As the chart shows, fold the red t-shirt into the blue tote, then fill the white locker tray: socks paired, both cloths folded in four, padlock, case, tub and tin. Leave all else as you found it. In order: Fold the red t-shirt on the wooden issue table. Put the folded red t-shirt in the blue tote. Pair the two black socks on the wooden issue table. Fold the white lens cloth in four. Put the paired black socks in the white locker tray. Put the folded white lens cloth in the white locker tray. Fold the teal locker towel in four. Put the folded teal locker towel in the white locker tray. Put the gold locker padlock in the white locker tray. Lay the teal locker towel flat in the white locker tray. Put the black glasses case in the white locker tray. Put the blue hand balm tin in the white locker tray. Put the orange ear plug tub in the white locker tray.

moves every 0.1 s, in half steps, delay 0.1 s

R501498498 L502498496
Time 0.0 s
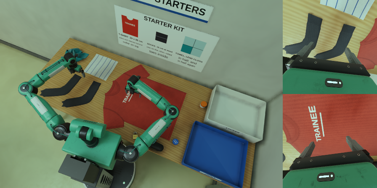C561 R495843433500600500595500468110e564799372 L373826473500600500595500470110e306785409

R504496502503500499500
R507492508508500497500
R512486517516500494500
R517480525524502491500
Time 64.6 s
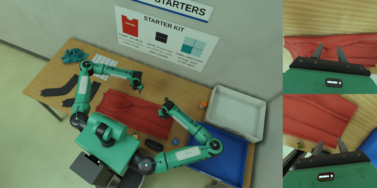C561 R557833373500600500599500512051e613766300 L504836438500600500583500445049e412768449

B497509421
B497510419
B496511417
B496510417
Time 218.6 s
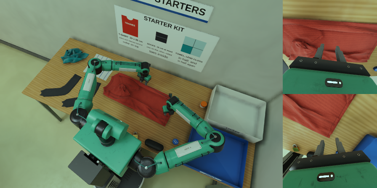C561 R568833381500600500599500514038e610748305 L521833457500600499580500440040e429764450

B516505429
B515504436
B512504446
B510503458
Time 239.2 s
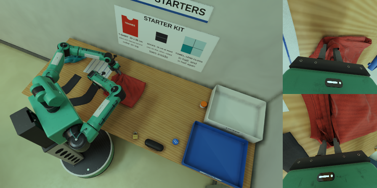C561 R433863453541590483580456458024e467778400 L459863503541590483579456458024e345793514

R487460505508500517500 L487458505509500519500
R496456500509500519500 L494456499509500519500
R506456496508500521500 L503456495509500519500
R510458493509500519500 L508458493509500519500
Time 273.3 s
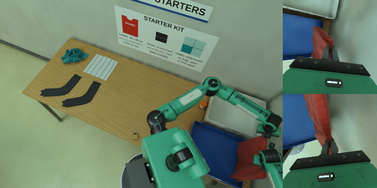C561 R687780277535593486585463464008e661720193 L707780325535593487585463463008e614733390

hold
R496496503 L496498503
R496496505
hold
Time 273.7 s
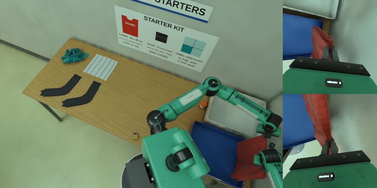C561 R687780278535593486585463464008e661719194 L707780325535593487585463463008e614733390

R496498503
hold
hold
hold
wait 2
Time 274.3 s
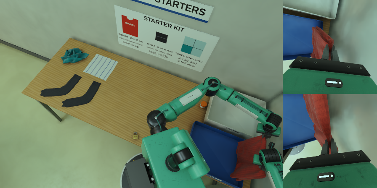C561 R687780278535593486585463464008e661719194 L707780325535593487585463463008e614733390

hold
L496498503
R496502500 L495502502
R495510502 L492510503
R491520505 L489520504
R489528506500500500500 L489528506e499514506
R487532505 L487532505e499514506
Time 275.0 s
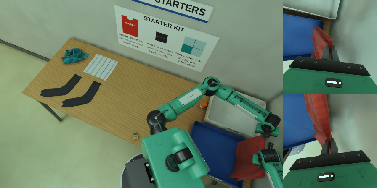C561 R686782278535593486585462464008e662721195 L706782326535593487585463463008e613734391

R485532504 L487532505e499516506
R482532505 L482534505e498518508
R479534508 L479534508
R473538512500500500500 L473534512500502500500
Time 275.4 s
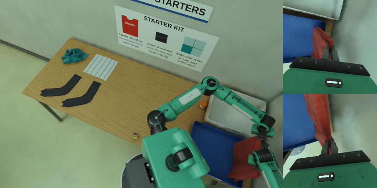C561 R684789279535593486585463464008e663724196 L704790327535593487585463463008e612737393

R465538514502500501500e509514519 L465536514499502502500
R459538516 L459540516501500503500
R458538518501500503500 L459540516
R459540516 L459540516
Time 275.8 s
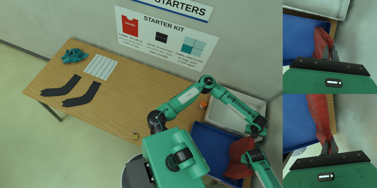C561 R678798282534593487586464463008e665727199 L698798329534593487586464463008e609740398

R459540516 L460538515499500502500
R459540516501500503500 L459540516
R460538515 L459538516501500503500
R460538515 L459538516e485514517
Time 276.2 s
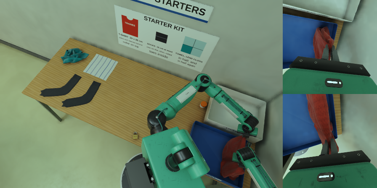C561 R670806286532594487586465463008e667731205 L690807333532594487586465463008e605744404

R459538516502500501500 L460538515501500503500e486512516
R459540516501500503500e506524534 L460538515
R460540515e506522534 L460540515
R460540515501500503500e504524533 L461540517502500501500
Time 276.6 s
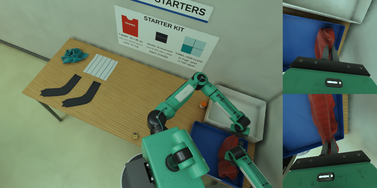C561 R662815289531594488587467463008e668736211 L682815336531594488587467463008e601747409

R459540516 L459540516501500503500
R457540516501500503500 L460540515501500503500
R460538515 L460538515
R460540515501500503500 L462538515501500503500
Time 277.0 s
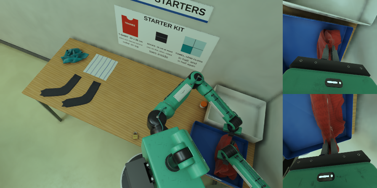C561 R654824292529595489587469462008e669742217 L674824340529595489587469463008e596751413

R460540515501500503500 L460540515
R460540515501500503500 L460540515501500503500
R460538515501500503500 L460540515501500503500e483512512
R460538515503500504500 L460540515503500504500
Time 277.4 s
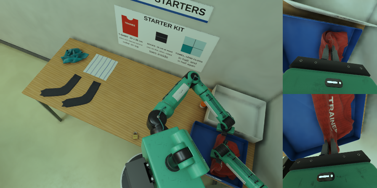C561 R646833296527596489588471462008e669749224 L666833343527596489588471462008e592755417

R460540515503500504500 L462538515503500504500
R460542515501500503500 L461540513
R460540515501500503500 L460540515501500503500
R460540515503500504500e494532528 L460540515500500504500
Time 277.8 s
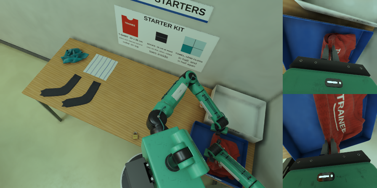C561 R638841299525596490588473462008e668756231 L659841346525596491589473462008e588758419

R460538515503500504500 L462538515502500505500
R460540515500500504500 L462540515
R460538515500500504500 L463538514501500503500
R464536512503500504500 L463536514501500503500e486512507
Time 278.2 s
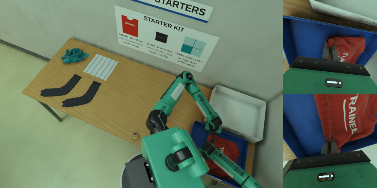C561 R630850303522597491589476461008e667763237 L651850350522597491589476462008e583762422

R465532513 L465532513501500503500
R469530510501500503500 L469528510503500504500
R469528510501498503500 L469528510
R469526510503500504500 L469528510501500503500
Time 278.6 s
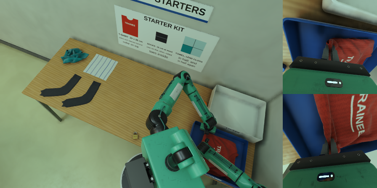C561 R623857306520598492590478461008e664771242 L644857353520598492590479462008e580765424

R472524509503500504500 L472524509501500503500
R477518507501500503500 L478518505
R485512504501500503500 L485512504
R491506500 L492506503502500501500
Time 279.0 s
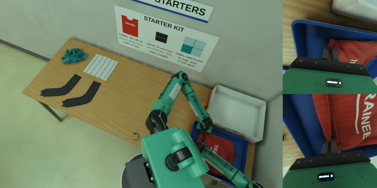C561 R618863308518598493590480461008e662776246 L638863355518598493590480462008e577767425

hold
hold
L499498497
hold
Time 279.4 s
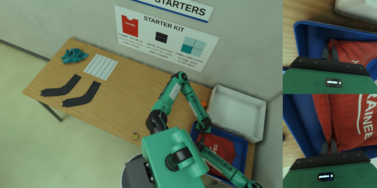C561 R617863308518598493590481461008e662777246 L638864356518598493590481461008e576768425

hold
R499500497
R500500496 L500500496
hold
R499500497
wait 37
R496500498 L496498498
R494500499498500499500 L494500499
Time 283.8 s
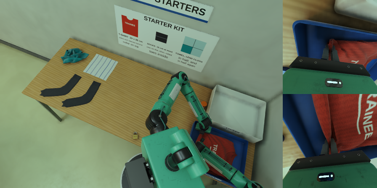C561 R617864308518598493590481461008e662777246 L638864355518598493590481461008e577768425

R490502502499500497500e496496518 L490502502499500497500
R486504502500500496500e493502521 L486504502498500495500
R485504504498500495500 L485504504498500495500
R486504502 L486504502497500496500
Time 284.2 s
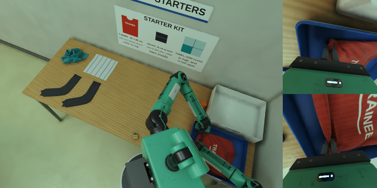C561 R616864309520598493590479461008e661777249 L636864356520598492590479462008e574768426

R488504501499500497500 L488504501499500497500
R494504499 L493502501
R496502498
R496500498500500500500 L498500499
